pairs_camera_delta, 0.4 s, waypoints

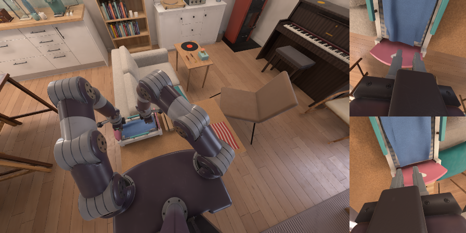R -180 26 848, -5 37 93, -31 -89 34, 24. L -369 74 818, -18 43 88, 28 88 -38, 26. Base. Camera 924, 0 -52 -85

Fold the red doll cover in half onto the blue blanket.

R: position x=+31 y=+49 z=-36 rotation rx=-4.2 ry=+1.3 rz=-0.4 grip=+7 | L: position x=+29 y=+50 z=-37 rotation rx=-2.3 ry=+2.7 rz=-2.3 grip=+4 | base forward=+0 left=+0 turn_left=+0.0
